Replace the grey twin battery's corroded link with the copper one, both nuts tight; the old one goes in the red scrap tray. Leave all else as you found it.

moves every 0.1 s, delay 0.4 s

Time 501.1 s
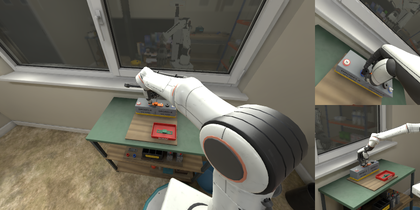C543 R484621394500600500514500599007t511546676i527586678m509563613r487558601l470556591e528535270

Rt494499500i508501500
Rt485504500i514497500
Rt483508500i516492500
Rt488510500i511491500
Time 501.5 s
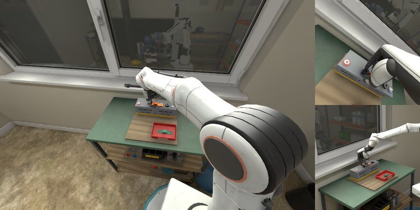C543 R484621394500600500514500599014t519542676i522591678m509563613r487558601l470556591e528535270

Rt498511500i502490499
Rt508514499i495487497
Rt512515498i492485495
Rt514510499i494489496
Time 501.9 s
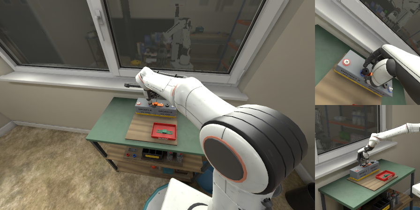C543 R484621394500600500514500599011t507544676i537589678m509563613r487558601l470556591e528535270

Ri494490496
Rt515509498i494490496
Rt516510497i493490495
Rt517510497i492490495
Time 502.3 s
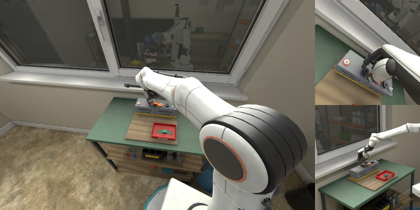C543 R484621394500600500514500599000t504552676i538581678m509563613r487558601l470556591e528535270

Rt517512496i492489495
Rt517513496i493488495
Rt516514496i494487496
Rt516515496
Rt511497500i496503500
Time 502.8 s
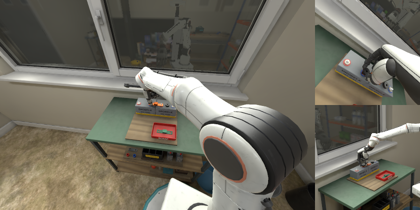C543 R483621394500600500514500599004t508548676i533584677m509563613r487558601l470556591e528535270

Rt510494501i498506500
Rt507495500i499506500
Rt497498500i504502500
Rt488502500i512498500
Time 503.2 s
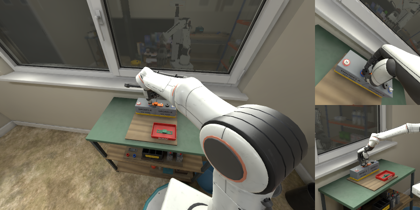C543 R484621394500600500513500599008t511546676i524587678m509563613r487558601l470556591e528535270

Rt483507500i516494500
Rt485509500i514492500
Rt494510500i506491499
Rt505513499i498488497
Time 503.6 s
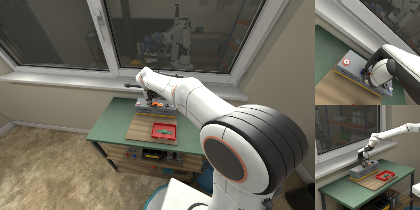C543 R484621394500600500514500599017t520540676i524593678m509563613r487558601l470556591e528535270

Rt512515498i493485496
Rt514510499i493489497
hold
Rt514510498i494490496
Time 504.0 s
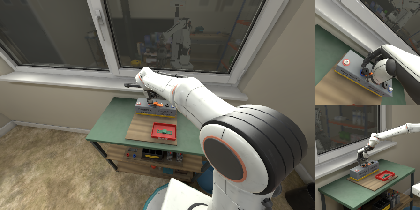C543 R484621394500600500514500599004t502548677i541585678m509563613r487558601l470556591e528535270

Rt515510497i493490495
Rt516510497i492490495
Rt517512496i492490495
Rt517513496i493489495
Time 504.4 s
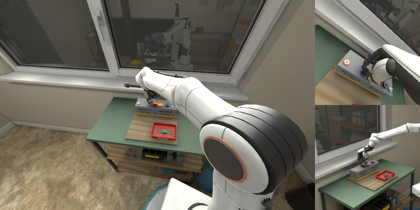C543 R484621394500600500514500599001t504551677i537582678m509563613r487558601l470556591e528535270

Rt517514496i494488495
Rt516515496i496486496
Rt511514496i498486496
Rt510508498i498493498
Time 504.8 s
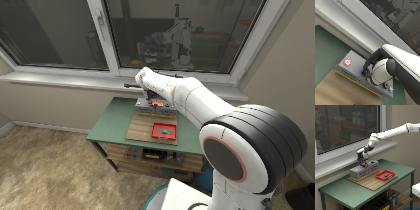C543 R484621394500600500514500599006t510547676i530585678m509563613r487558601l470556591e528535270

Rt510498500i498502499
Rt510494501i498506500
hold
hold
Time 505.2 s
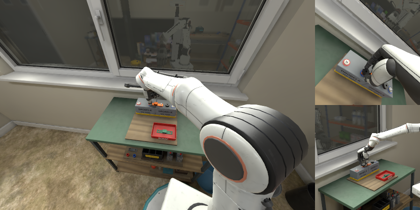C543 R484621394500600500513500599008t512546676i524587678m509563613r487558601l470556591e528535270

hold
hold
hold
Rm500499497r500500496l500500497
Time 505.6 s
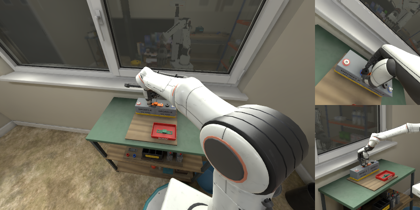C543 R484621394500600500514500599016t521540677i522592678m509563613r487558601l470556591e528535270

Ri499501500r499500493l500500494
Rt500499500m500499497
R501497499t500496500i500504500m500499497
R501494499i500504500m500499497
R500491499m500499497
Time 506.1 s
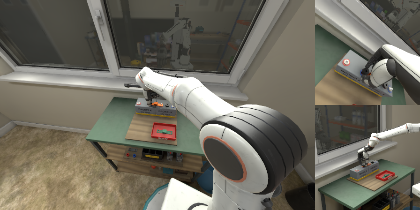C543 R484621394500600500514500599017t521540677i522593678m509563612r487558599l470556589e528535270

R501489499m500500497
R508487498
R519486497
R532489495
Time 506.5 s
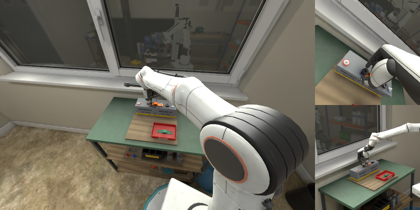C543 R484620394500600500514500599022t521536677i522596678m509562608r486557594l470556585e528535270

R542494494
R547497494
R547500494
R541504494
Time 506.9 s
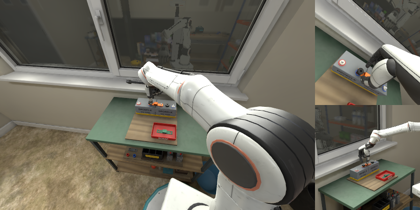C543 R489615393500600500514500599022t521536677i522596678m509562606r486557594l470556585e530534267

R531507495
R517506497
R507504498
hold
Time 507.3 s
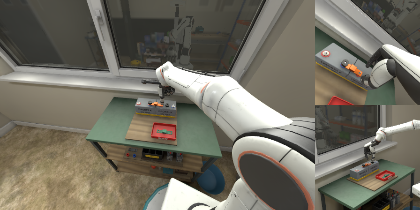C543 R508615391499600500514500599022t521536677i522596678m509562606r486557594l470556585e536532260

hold
R500499499
hold
Rt500502500
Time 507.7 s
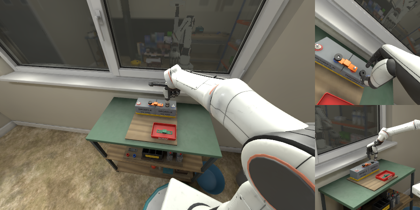C543 R515617390500600500514500599022t521536677i522596678m509562606r486557594l470556585e538531258

R500501499t500503500i500499500
R500504498t500501500i500501500
R500508498t500503500i500498500
R501511498t500508498i500493498m500500497r500500497l500500497
R501511499t499500500i500499500m500499500r500499500l500499500
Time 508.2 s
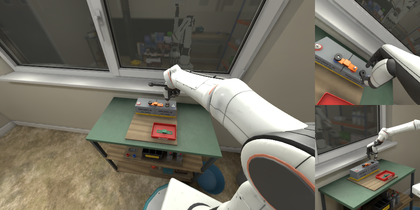C543 R515617390500600500514500599021t521537677i522596678m509562606r486557594l470556585e538531258

R501509499t500499500m500500501
R500506499t500501501i499500501r500500501
hold
Rt500504500i499496500
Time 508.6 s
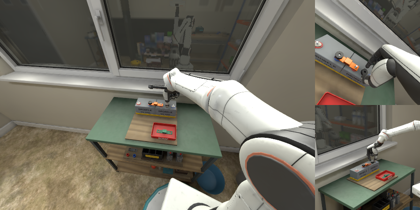C543 R515621389500600500514500599013t522542676i522592677m509562604r486557593l470556584e538531259

R501499499t500505500i500496500
Ri501496500
Rt500500499i500499500
Rt500505498i501494498m500500498r500501499l501501498
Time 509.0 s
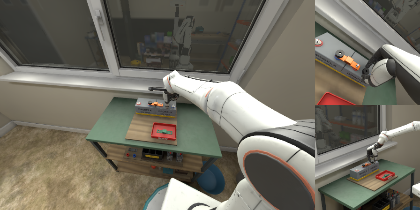C543 R514624390500600500514500599013t522543677i521593678m509562606r486557594l470555585e538531260

Rt501511497i501488497m500499495r500500496l501501496
Rt501514496i502486496r500500496
Rm500500495r500500496l501501496
R501497499t501514496i502487496m500500495r500500496l501501496
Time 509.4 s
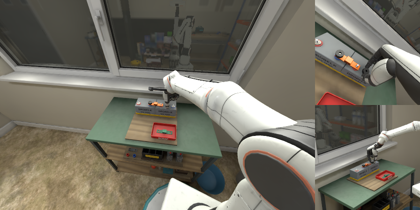C543 R514624390500600500514500599011t522544676i522591678m509562606r486557594l470555585e538531260

R500494499r500501496
R500490499m500500496r500501496l500501497
R500488499m500500496r500501496l500501497
R495485500
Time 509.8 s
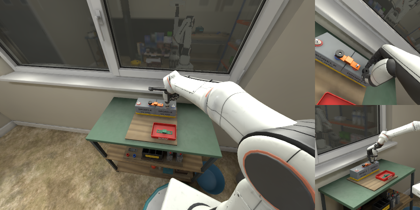C543 R515624390500600500514500599008t522546676i522589678m509562600r486557589l470557580e538531260

R486480500m500500496r499501496l500501497
R477483501
R472493501m500501497r499502498l500501498
R479502500
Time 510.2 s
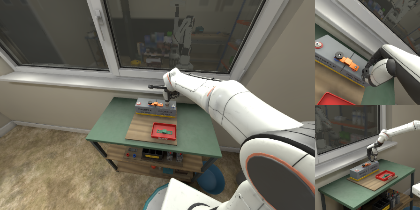C543 R514620390500600500514500599008t522546676i522589678m510562594r486558584l470558576e538531259

R491504499m500502498r500502499
R500503499
R502502499
hold
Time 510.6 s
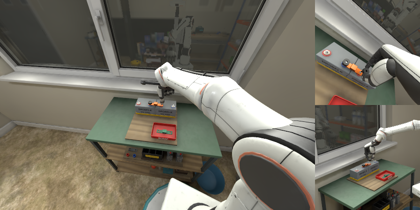C543 R504615391500600500514500599009t522546676i522589678m510563591r486559581l469559573e536531260

hold
hold
hold
R500499500
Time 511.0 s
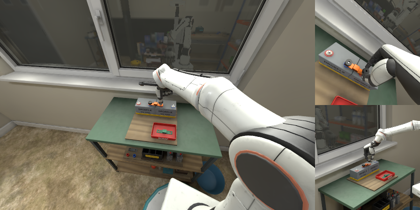C543 R503617390500600500514500599010t522546676i522589678m510564589r486560580l469559573e535532261

R500500500
R500502500
R501504500
R501505500
R501505499
R501505499
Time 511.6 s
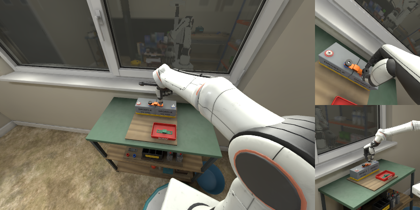C543 R503617391500600500514500599010t522546676i522589678m510564589r486560580l469559573e535532261

R500504499
R500504499
R500503499
R501499499
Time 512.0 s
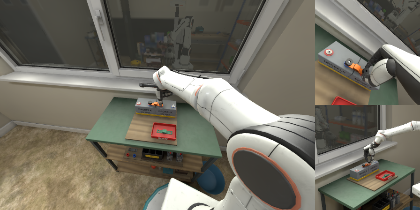C543 R503620391500600500514500599010t522546676i522589678m510564589r486560580l469559573e535532262

hold
R500499499
hold
hold
hold
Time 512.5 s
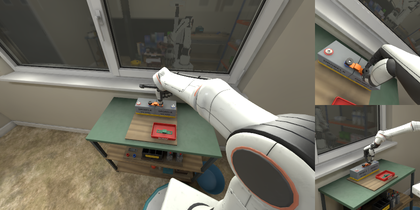C543 R503621391500600500514500599010t521546676i522589678m510564589r486560580l469559573e535532262

Rt501514496i502486496m500500501r500500501l500500501
Rt500501499i500499499m500500502r500499502l500499502
Rt500495500i501505500m500499504r500499503l501499503
Rt495496500i505504500m500499504r500499503l501499503
Rt488500500i511500500m500500504r500500503
R501499499t483506500i515494500r500500503l500500502
Rt484509500i514492500m500500502
Rt493510500i507491500m500500502r500500502l501500502
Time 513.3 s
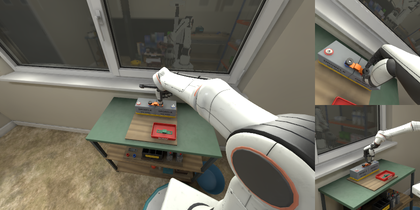C543 R503621391500600500514500599013t521543676i522592677m510563592r486559583l469558575e535532262

Rt504512499i499489498
Rt511515498i493485496m500500502
Rt514510499r500499501l500500501
Ri494490497
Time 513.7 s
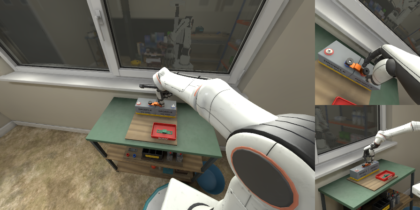C543 R503621391500600500514500599005t502548676i540587678m510563596r486559586l469558578e535532262

Rt514509498
Rt515509498i494490496r500500501
Rt515510497i493490495m500500501
Rt516512496i493489495
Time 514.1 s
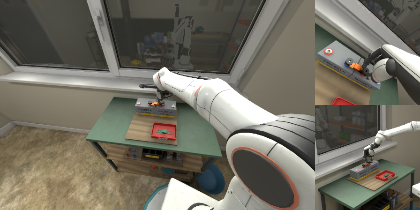C543 R503620391500600500514500599000t505553676i537582677m510563598r486559588l469558579e535532262

Rt516513495i493488495
Rt515515495i494487495
Rt514516495i495486495l501500501
Rt507500500i496501500
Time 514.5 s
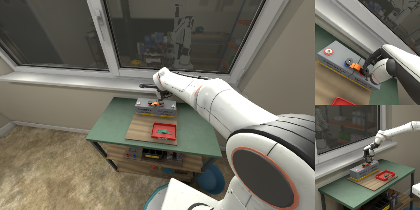C543 R503620391500600500514500599004t509549676i532586678m510563598r486558588l469558580e535532262

Rt504498500i498503500
Rt503497499i500504499
Rt498497499i502503499
Rt492499500i509500500
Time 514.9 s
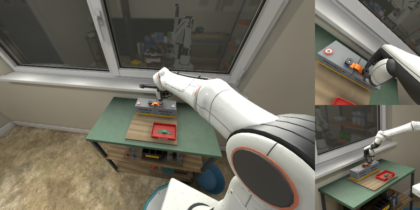C543 R503621391500600500514500599010t518545677i522589678m510563599r486558589l470558580e535532262

Rt484504500i514496500
Rt483509500i516492500
Rt489510500i510491500
Rt500511499i502490499
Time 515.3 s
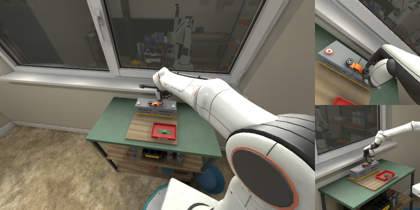C543 R503621391500600500514500599016t520542676i523594677m510563599r486558589l470558580e535532262

Rt509514499i495486497
Rt512515497i492484495
Rt513510499i493488497
Rt514509498i494490496
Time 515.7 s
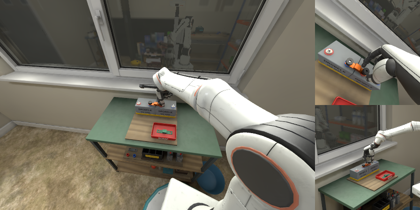C543 R503621391500600500514500599003t502550676i541586678m510563599r486558589l470558580e535532262

Rt515509498i494490496
Rt516510497i494490495
Rt517512496i493489495
Rt517513496i493488495
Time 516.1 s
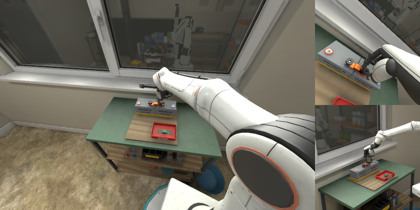C543 R503620391500600500514500599000t504553676i537582678m510563599r486558589l470558580e535532262

Rt516515495i493487495
Rt515517495i495485495
hold
Rt503499499i498501499
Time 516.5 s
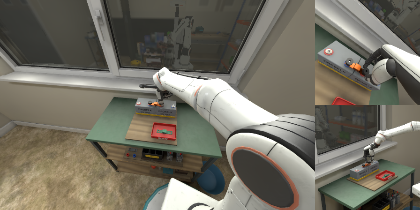C543 R503621391500600500514500599006t510547676i531587678m510563599r486558589l470558580e535532262

Rt500496499i499504500
Ri500504500
Rt494498500i506502500
Rt487502500i513498500
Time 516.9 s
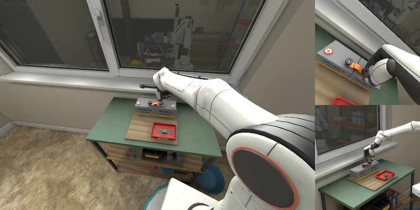C543 R503621391500600500514500599010t522545677i522589678m510563599r486558589l470558580e535532262

Rt482507500i516493500
Rt485509500i513492500
Rt495510500i504491499
Rt506513499i497488497
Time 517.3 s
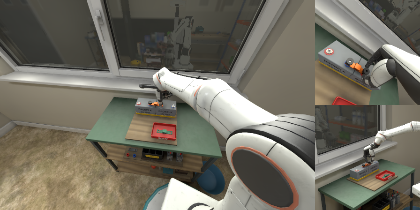C543 R503621391500600500514500599015t518541676i526593678m510563599r486558589l470558580e535532262

Rt512515498i492484496
Rt514510499i494488497
Rt514509499i495490497
Rt514509498i495490496
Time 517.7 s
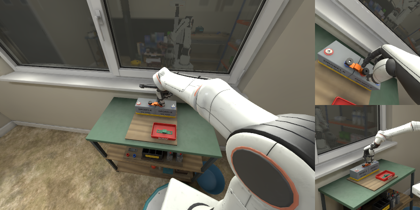C543 R503620391500600500514500599001t502552676i540584678m510563599r486558589l470558580e535532262

Rt514510497i494490495
Rt515511496i493490495
Rt515512496i492489495
Rt515514495i493488495
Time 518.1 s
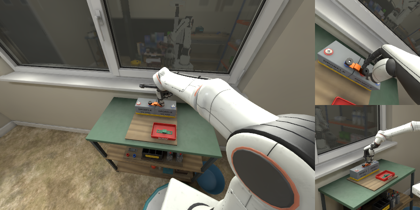C543 R503620391500600500514500599000t506551677i537582678m510563599r486558589l470558580e535532262

Rt514515495i495486495
Ri497485495
Rt505500500i497501500
Rt503497499i498504500
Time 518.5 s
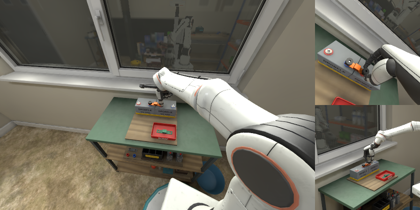C543 R503621391500600500514500599007t513547676i529587678m510563599r486558589l470558580e535532262

Rt502496499i500505500
Rt497497500i503503500
Rt490500500i510500500
Rt484506500i515495500
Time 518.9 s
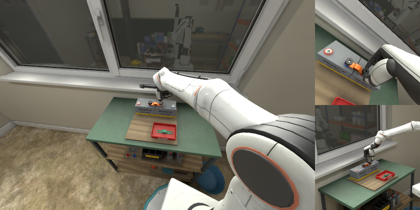C543 R503621391500600500514500599011t520544677i522590678m510563599r486558589l470558580e535532262

Rt484509500i515491500
Rt491510500i508491499
Rt502512499i500489498
Rt510514498i494486496
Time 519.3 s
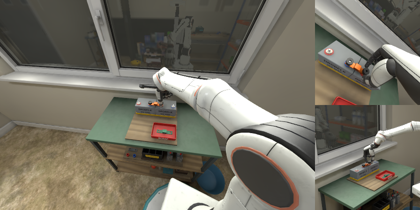C543 R503621391500600500514500599015t514542676i529593678m510563599r486558589l470558580e535532262

Rt512515498i493485496
Rt513509499i494490497
Rt514509498
Rt515509498i494490496
